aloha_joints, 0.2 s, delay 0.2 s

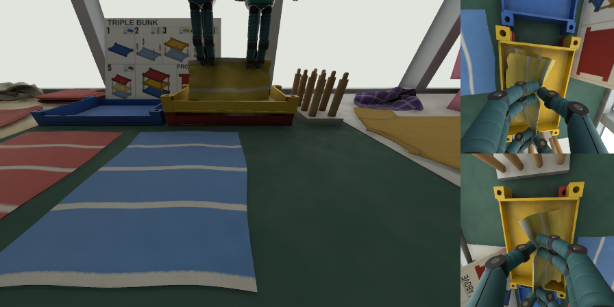R joints 116 43 -73 78 -94 89 60, 609 -54 137, 19 0 -98, -98 -1 -19, 0, tips 0 -9 145, 12 6 144, -12 6 144. L joints 121 43 -80 77 -88 85 60, 613 54 143, 19 0 -98, 98 0 19, 0, tips 0 8 145, 12 -5 144, -12 -6 144. Torso joints 397. Base. Head 0 32. Camera 187 0 145, 85 0 -53, 0 -100 0
[2.111, 0.753, -1.398, 1.340, -1.539, 1.489, 1.055, 0.00, 0.000, 0.008, 0.145, 0.012, -0.005, 0.144, -0.012, -0.006, 0.144, 2.022, 0.742, -1.266, 1.361, -1.633, 1.560, 1.051, 0.00, 0.000, -0.009, 0.145, 0.012, 0.006, 0.144, -0.012, 0.006, 0.144, 0.397, 0.000, 0.000, 0.000, 0.001, 0.558]

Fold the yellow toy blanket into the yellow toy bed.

[2.089, 0.735, -1.410, 1.311, -1.569, 1.455, 1.042, 0.00, 0.000, 0.006, 0.144, 0.012, -0.003, 0.143, -0.012, -0.002, 0.143, 2.003, 0.729, -1.279, 1.335, -1.667, 1.523, 1.034, 0.00, 0.000, -0.006, 0.144, 0.012, 0.003, 0.143, -0.012, 0.003, 0.143, 0.397, 0.000, 0.000, 0.000, 0.001, 0.557]
